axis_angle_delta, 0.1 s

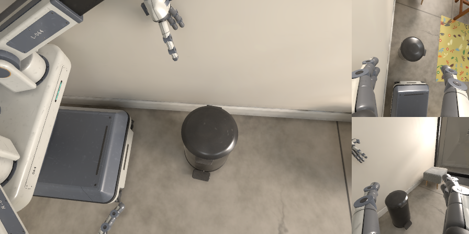R 538 -302 766, 75 66 -7, 66 -75 -4, 126, tips 0 -75 146, 12 74 147, -12 74 147. L 580 239 794, 38 -22 -90, 5 -97 25, 126, tips 0 75 145, 12 -74 147, -12 -74 147. Camera 671 -233 1375, -11 36 -93, 99 10 -8

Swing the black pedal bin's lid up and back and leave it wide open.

right position: 0.0 0.0 -3.0; rotation: 0.21 -0.97 -0.12 0.1
left position: 0.0 0.0 -2.9; rotation: -0.29 -0.95 -0.12 0.1
